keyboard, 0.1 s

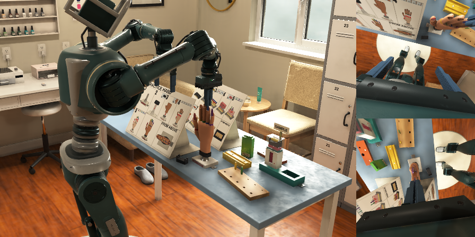R 131 516 1599, 0 100 0, -81 0 -58, 2. L -54 450 1621, 0 100 0, 59 0 -81, 110. Base. Camera 806, 0 35 94, 100 -1 0

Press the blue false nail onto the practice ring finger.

R> f2 z14
